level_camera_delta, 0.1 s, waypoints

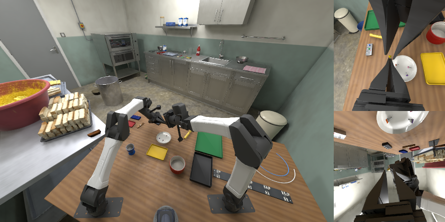R 5 530 541, -52 48 70, -77 8 -63, 19. L -13 540 554, 76 63 -17, -43 28 -86, 2. Camera 1508, 0 62 79, 100 0 0

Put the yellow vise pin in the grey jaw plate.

R501500500500500500491 L499500500500500500498
